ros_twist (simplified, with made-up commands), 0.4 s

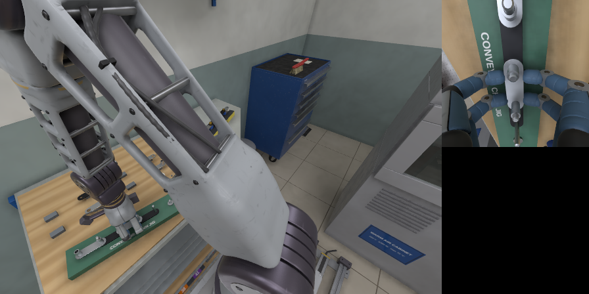R 644 113 31, 0 0 -100, 98 -21 0, 19, tips 18 -19 129, 18 16 129, -18 17 129, -18 -18 130. Base. Camera 242 127 604, 51 -57 -65, -74 -67 0

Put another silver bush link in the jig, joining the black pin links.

twist: {linear: {x: 0.000, y: 0.000, z: -0.003}, angular: {x: 0.00, y: 0.00, z: 0.00}}
gripper: {position: 0.005}
thumb: {thumb_x: 0.000, thumb_y: 0.000, thumb_z: 0.000}
index: {index_x: 0.000, index_y: 0.004, index_z: 0.003}
middle: {middle_x: 0.000, middle_y: 0.004, middle_z: 0.002}
ring: {ring_x: 0.000, ring_y: -0.005, ring_z: 0.003}
cmd_vel: {linear: {x: 0.000, y: 0.000}, angular: {z: 0.000}}
